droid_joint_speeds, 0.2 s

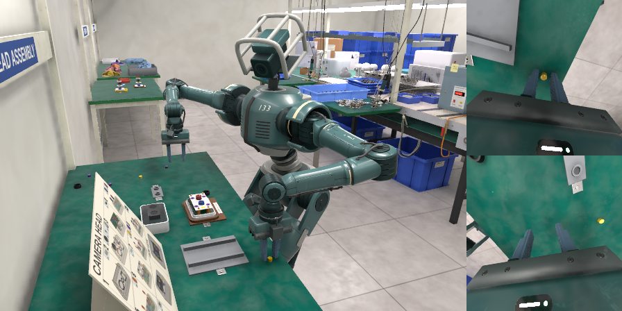R joints 109 64 -108 131 -84 85 1, 338 -239 897, 0 -1 -100, 90 -43 0, 45. L joints 82 80 -94 111 -95 80 -74, 383 397 819, 0 0 -100, -96 27 0, 24. Torso joints 316. Base. Camera 951 1004 1434, -55 -75 -36, -81 59 0

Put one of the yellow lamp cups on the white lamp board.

[0.00, 0.00, 0.00, 0.00, 0.00, 0.00, 0.00, 0.59, -0.03, -0.01, -0.02, -0.01, -0.02, -0.04, 0.00, 0.78, 0.000, 0.000, 0.000, 0.00]
